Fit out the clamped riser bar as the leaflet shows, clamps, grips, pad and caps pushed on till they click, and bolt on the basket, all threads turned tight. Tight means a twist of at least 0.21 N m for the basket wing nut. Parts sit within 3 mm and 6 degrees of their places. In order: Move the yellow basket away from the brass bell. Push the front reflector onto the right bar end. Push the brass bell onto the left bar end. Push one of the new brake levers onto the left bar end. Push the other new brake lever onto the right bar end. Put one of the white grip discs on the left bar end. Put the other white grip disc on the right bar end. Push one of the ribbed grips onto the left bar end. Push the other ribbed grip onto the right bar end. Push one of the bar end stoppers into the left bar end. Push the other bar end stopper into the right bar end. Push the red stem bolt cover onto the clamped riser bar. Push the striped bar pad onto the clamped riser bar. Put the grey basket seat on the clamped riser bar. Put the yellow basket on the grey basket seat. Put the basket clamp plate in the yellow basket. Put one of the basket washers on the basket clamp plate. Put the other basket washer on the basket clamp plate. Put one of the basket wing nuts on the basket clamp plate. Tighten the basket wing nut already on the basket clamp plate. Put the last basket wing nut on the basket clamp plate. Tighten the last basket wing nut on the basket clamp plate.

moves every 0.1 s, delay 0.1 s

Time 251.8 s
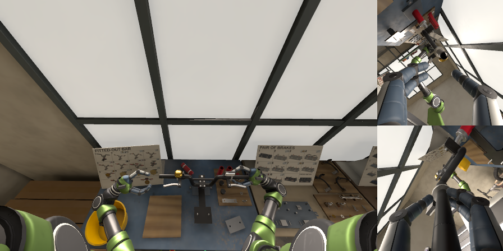C544 R563671327400499501499564423025t500478645i512521647m488520647e563660251 L446669321599501516488435575045t500532646i512470646m488470647e451661238

hold
hold
Rt500500501
R507499499t500492501i500507500m500508500 L502495503503503504500
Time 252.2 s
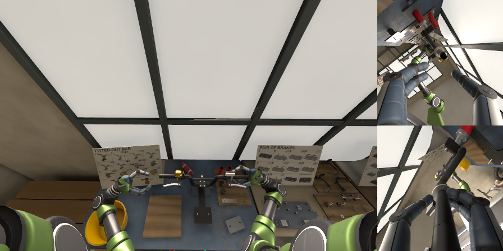C544 R563671327400499501499564423025t500478645i512520647m488520647e563660251 L446669321599501516488435575045t500532646i512470646m488470647e451661238

R523499499t500488500i500511499m500510500 L506486511510508511500
R542499499t500490500i500511500m500510500 L511477520518513519500
R557500499t500496499i500506500 L516470527524517524500
R565501501496501496500m500502500 L521469530528519527500
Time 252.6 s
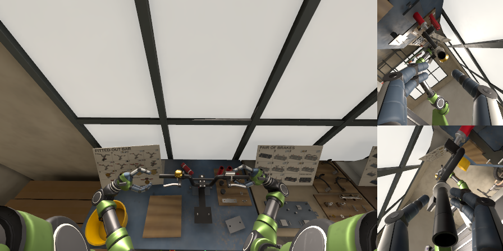C544 R568671328400499501499564423043t500468646i512529646m488528647e566660253 L448667324599508511498429570045t500532646i512470646m488470647e448661241

R566504504487503489500 L526470530530520527500
R556510511478505481500 L531475530531520526500
R535518521472506476500 L538482529532521525500
R514527531469507473500 L546490529532521524500
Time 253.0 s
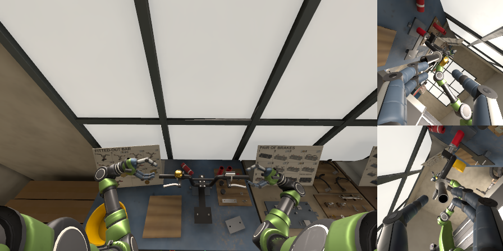C544 R587672329400507503501556417045t500468645i512531646m488531647e578656260 L455659332594535497533416544045t500532646i512470646m488470647e440660252

R496534541468508471500 L554500528533522523500
R485539547470509469500 L560509526532523521500
R479541549473511467500 L564516523530523518500
R477540548478511466500 L566520520528522516500
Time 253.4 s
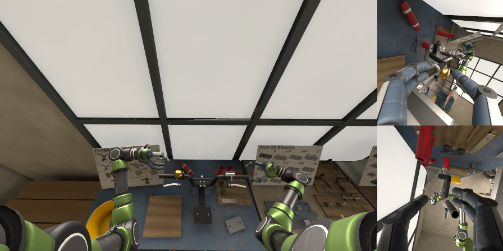C544 R589682340407536502507525403045t500468645i512531646m488531647e579655264 L469658341580559493559420504045t500532646i512470646m488470647e439658264

R478536543484511467500 L567523518526521515500
R482528535490509473500 L568525516525521514500
R488518522495506482500 L568527515523521513500
L568528513522521512500
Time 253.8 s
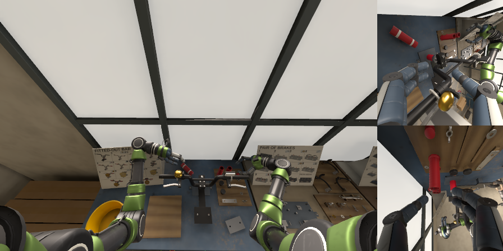C544 R583695353424565500501502400045t500468645i512531646m488531647e574656266 L489665347568573495568434468045t500532646i512470646m488470647e444656272

L568529512521521512500
L568529510521522513500
L568529509521523513500
L567530507521525513500
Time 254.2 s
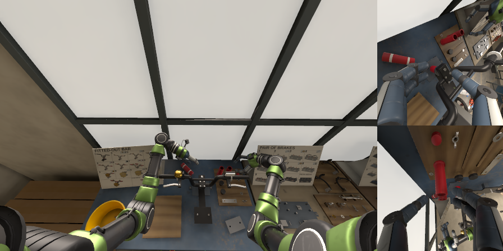C544 R582697356429571501498500400045t500468645i512531646m488531647e572656267 L510674352557582498565454440045t500532646i512470646m488470647e452653280

L567530505520526513500
L567530503520527512500
L566531501520527510500
L562531499520526506500
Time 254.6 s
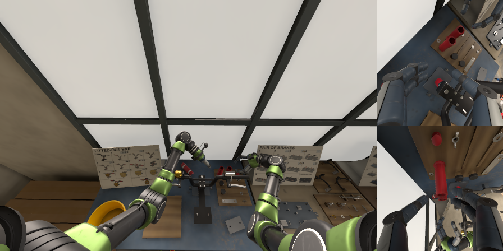C544 R582697356429571501498500400045t500468645i512531646m488531647e572656266 L530684354545589503551477417045t500532646i512470646m488470647e463647288

L555530497518523502500
L542524496514517499500
L526515496509511498500
hold
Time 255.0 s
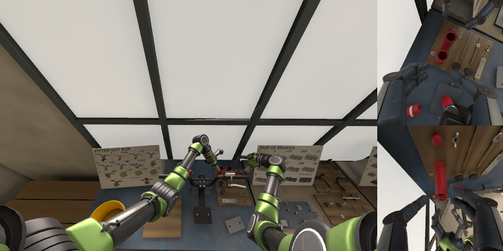C544 R582697356429571501498500400045t500468645i512531646m488531647e572656266 L548693354542590509528496404045t500532646i512470646m488470647e474641292

hold
hold
hold
hold
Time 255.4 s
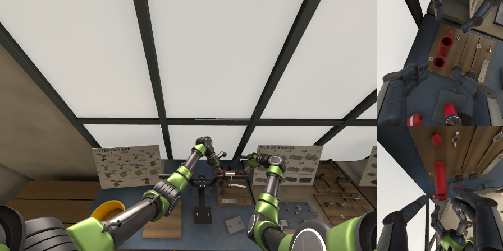C544 R582697356429571501498500400045t500468645i512531646m488531647e572656266 L551695354544589511524500403045t500532646i512470646m488470647e476641292

L505513501
L511525503
L515533504
L514530504
L509521502
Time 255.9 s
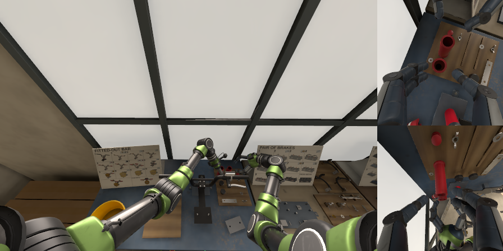C544 R582697356429571501498500400045t500468645i512531646m488531647e572656266 L554701355544589510524500403045t500532646i512470646m488470647e479638295

hold
hold
hold
hold
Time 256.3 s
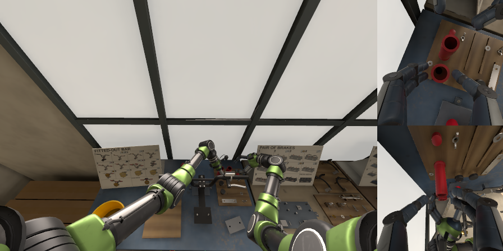C544 R582697356429571501498500400045t500468645i512531646m488531647e572656266 L556706356544589511524500403045t500532646i512470646m488470647e481635297

hold
Lt500496500i500504500m500504500
Lt500495500m500505500
Lt500495500i500504500m500505500
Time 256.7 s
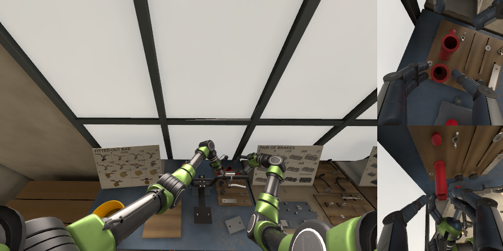C544 R582697356429571501498500400045t500468645i512531646m488531647e572656266 L557706356544589511524500403042t500530646i512471646m488471647e481635297

Lt500495500i500504500m500505500
Lt500495500i500504500m500505500
Lt500495500i500504500m500505500
Lt500495500i500504500m500505500
